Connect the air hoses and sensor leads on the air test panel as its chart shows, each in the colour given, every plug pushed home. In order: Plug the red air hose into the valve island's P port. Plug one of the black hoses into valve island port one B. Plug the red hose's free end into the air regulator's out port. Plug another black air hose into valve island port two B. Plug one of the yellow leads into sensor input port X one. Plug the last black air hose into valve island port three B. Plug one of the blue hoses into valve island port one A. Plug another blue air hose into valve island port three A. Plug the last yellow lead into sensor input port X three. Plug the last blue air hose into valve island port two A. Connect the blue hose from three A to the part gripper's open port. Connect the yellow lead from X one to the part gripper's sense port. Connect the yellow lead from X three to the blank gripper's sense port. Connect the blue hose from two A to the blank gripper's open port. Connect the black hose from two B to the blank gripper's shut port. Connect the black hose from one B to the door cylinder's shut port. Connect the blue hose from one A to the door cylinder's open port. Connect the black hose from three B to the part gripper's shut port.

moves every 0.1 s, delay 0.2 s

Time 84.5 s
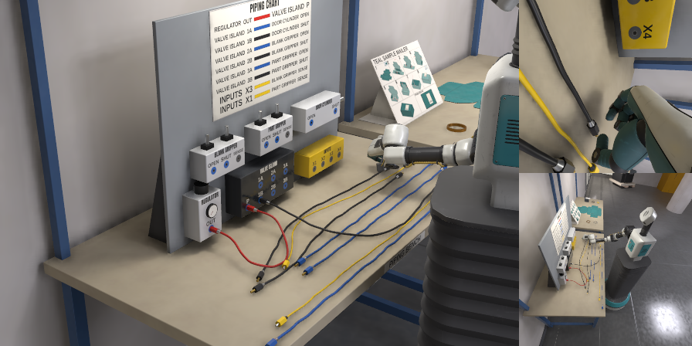C524 R605734803549572549426505567012t518528607i517566608m506544574r490541566l479539560e656682709

R500506499
R500502499
hold
hold
Rt500505500i500496501
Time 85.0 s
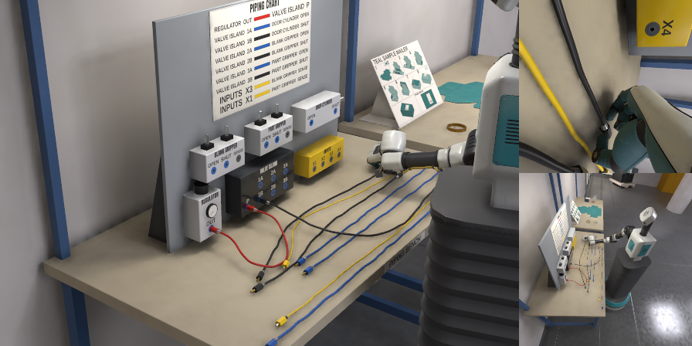C524 R605738804550572549426506567012t518528607i517566607m506544574r490541566l479539560e652683708

hold
Ri501495501
Ri501495500
Rt500501500i501495500
Rt500502500i501495500
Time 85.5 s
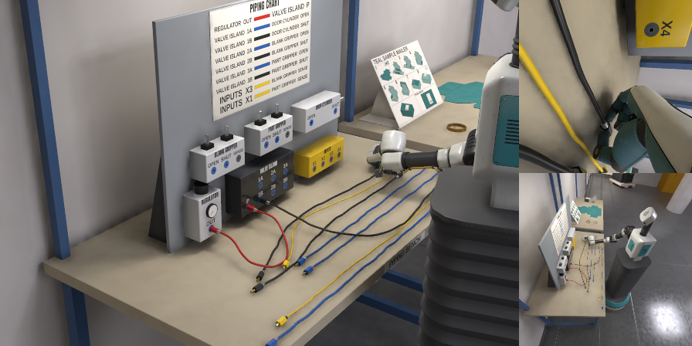C524 R605738804550572549426506567006t518532607i518563608m506544574r490541566l479539560e652683708

Rt500501498i500497498
Rt501509494i501491494m500500498r500500497l500500498
Rt502516490i503485490m500500497
Rt502518490i503484491m500500497r500500497l501500497
Rt502518490i503483491m500500497r500500497
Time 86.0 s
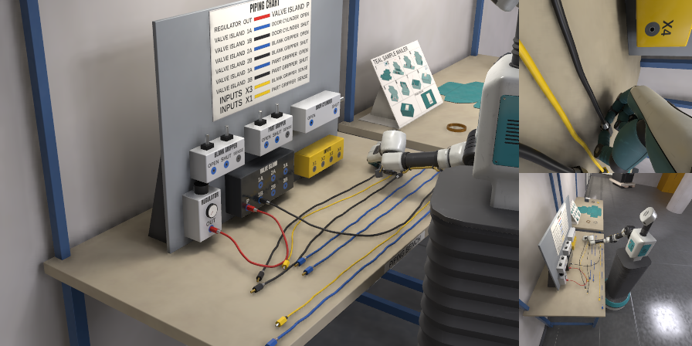C524 R605739804550572549426506567003t518533606i518559606m506544573r490541565l479539559e652683708

Rt502518490m500500497r500500497l501501497
Rt502519489i502482490m500500497r500500497
Rm500500497r500500497l500500498
Rm500500497l500500498
Ri503482489m500500497r500501497l500500498
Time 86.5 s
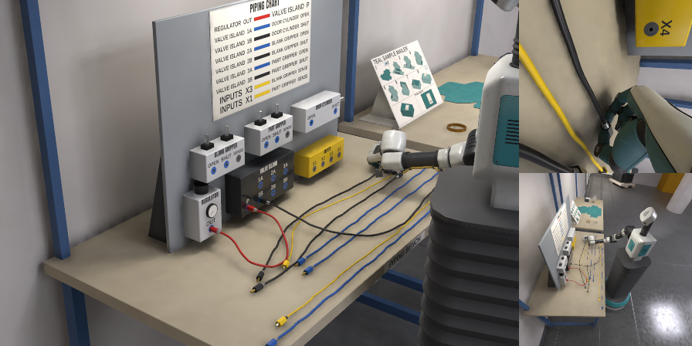C524 R605738804550572549426506567002t518534606i519559607m506544568r490540560l479540555e652683708

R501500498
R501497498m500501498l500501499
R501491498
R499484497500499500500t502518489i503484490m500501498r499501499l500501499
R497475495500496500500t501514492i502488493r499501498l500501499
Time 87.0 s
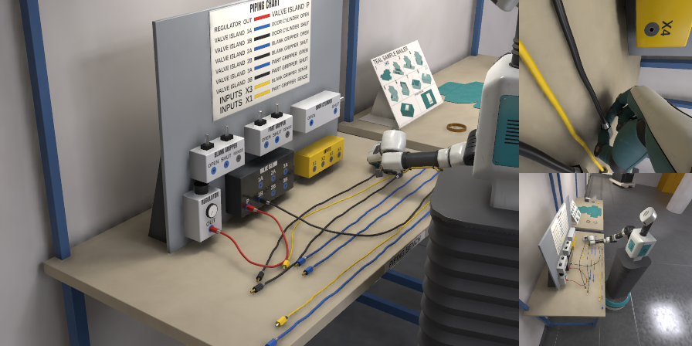C524 R605738804550572548426506567003t518534607i518558608m506544564r490541557l479540552e652683708

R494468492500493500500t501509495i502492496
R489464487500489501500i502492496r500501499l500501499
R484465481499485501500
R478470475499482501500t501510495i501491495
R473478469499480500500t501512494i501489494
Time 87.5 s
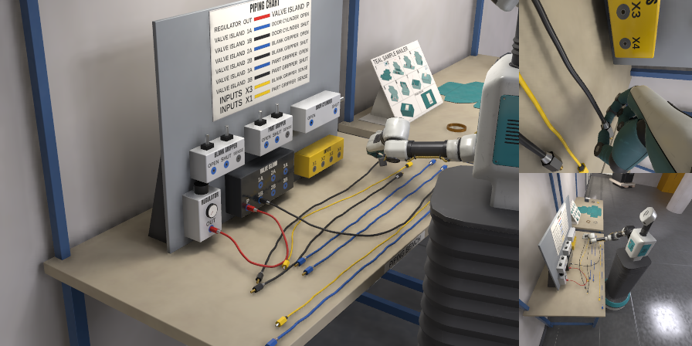C524 R602726801544572554419505559002t518534606i519558608m506545562r490543555l478542551e661679711

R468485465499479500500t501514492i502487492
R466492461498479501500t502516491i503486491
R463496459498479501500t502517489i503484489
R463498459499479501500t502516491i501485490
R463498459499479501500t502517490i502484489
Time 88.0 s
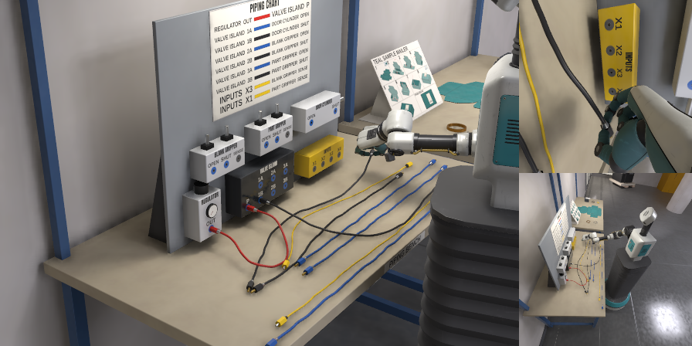C524 R587718785524573564404506529002t518534606i520558608m506545562r490543555l478542550e669677712

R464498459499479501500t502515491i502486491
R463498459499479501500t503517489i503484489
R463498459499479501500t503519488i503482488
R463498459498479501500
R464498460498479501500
